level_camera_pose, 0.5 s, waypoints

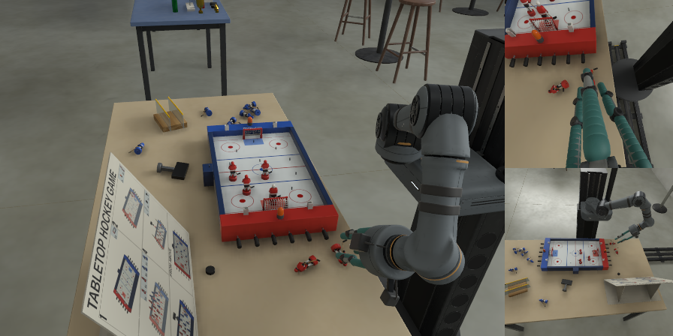R 230 675 693, -23 65 72, 70 -41 59, 38. Base. Camera 739, 1 55 83, 100 -1 0
R557669423477565572570459559038 B500500500

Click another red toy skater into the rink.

R557670424479556580577460549038 B500499500
